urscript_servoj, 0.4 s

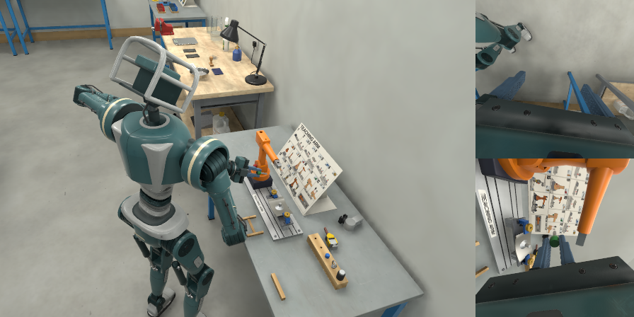R joints 1 21 -44 130 -52 -99 138, 396 -222 991, 74 -55 -38, 49 6 87, 18. L joints 70 85 -97 129 72 -71 2, 300 344 930, 1 0 -100, 71 70 0, 110. Torso joints 484. Base. Camera -594 -762 1956, 65 43 -62, 58 -81 5
servoj([0.0109, 0.3716, -0.7684, 2.2633, -0.9131, -1.7219, 2.4085]) # right
rq_move(214) # right
servoj([1.2297, 1.4871, -1.6848, 2.2477, 1.2498, -1.2359, 0.0276]) # left
rq_move(0) # left
set_torso([0.484])
set_base([0.000, 0.000, 0.0000])

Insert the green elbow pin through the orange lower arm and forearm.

servoj([0.1943, 0.1631, -0.9470, 1.9280, -1.2430, -1.6764, 2.5386]) # right
rq_move(253) # right
servoj([1.2311, 1.4876, -1.6836, 2.2487, 1.2519, -1.2377, 0.0271]) # left
set_torso([0.483])
set_base([0.000, 0.000, -0.0001])
